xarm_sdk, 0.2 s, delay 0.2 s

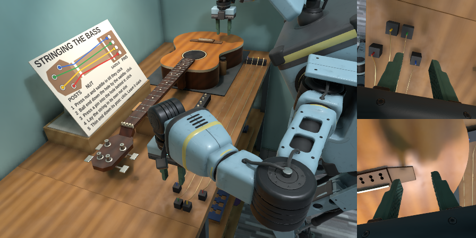R 524 -451 157, -1 -2 -100, -100 0 1, 44. L 394 456 75, 1 2 -100, 100 0 1, 40. Base. Camera 114 939 676, 37 -72 -59, -91 -40 -8
right.set_servo_cartesian([524.4, -450.9, 157.5, 179.5, -1.2, -89.9])
right.set_gripper_position(341)
left.set_servo_cartesian([393.9, 455.6, 75.5, 179.6, -1.0, 90.3])
left.set_gripper_position(308)
base.move(0.0, 0.0, 0.0)

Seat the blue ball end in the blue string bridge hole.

right.set_servo_cartesian([428.5, -465.0, 151.4, 179.3, -1.7, -89.9])
right.set_gripper_position(143)
left.set_servo_cartesian([393.9, 455.7, 75.6, 179.6, -1.0, 90.3])
base.move(0.0, 0.1, 0.0)
